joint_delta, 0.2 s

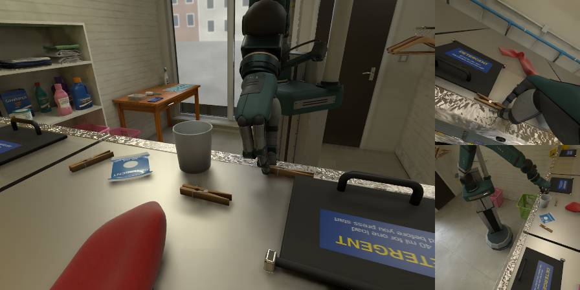R joints -52 33 94 14 22, 437 529 1305, -14 20 -97, 83 56 0, 0, tips 16 36 125, 16 59 126, 6 44 70. Torso joints 937. Camera 637 801 1489, -35 -84 -42, -92 40 -2

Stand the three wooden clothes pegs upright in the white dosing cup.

R500499500501500500t500511496i501490497m500500497
